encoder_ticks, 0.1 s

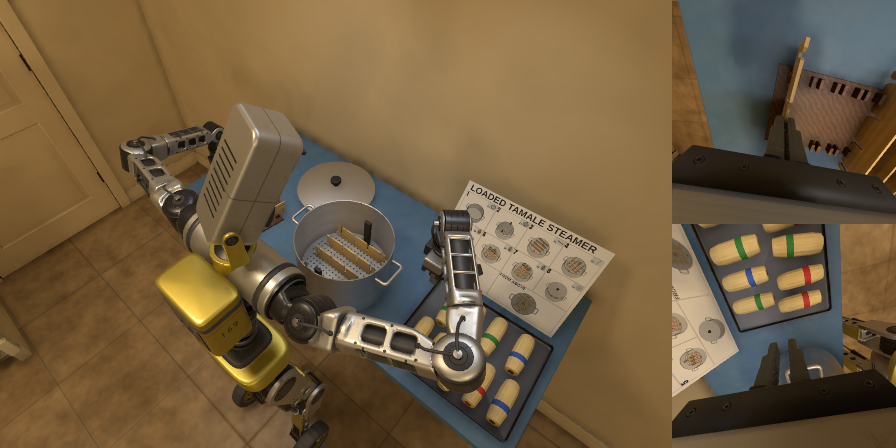R joints 134 72 -122 112 -74 95 -52, 375 -339 254, 0 0 -100, -100 0 0, 14. L joints 94 87 -112 85 92 -72 -13, 357 553 63, 0 0 -100, -17 -99 0, 3. Torso joints 471. Base. Camera -181 -513 1109, 47 43 -77, 66 -75 -2
3571,2864,664,3327,1204,3127,1453,14,3121,3040,772,3011,3093,1226,1905,3,471,0,0,2048

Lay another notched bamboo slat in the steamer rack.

3572,2865,664,3327,1204,3128,1452,14,3140,3052,796,3024,3084,1184,1907,0,471,0,0,2048
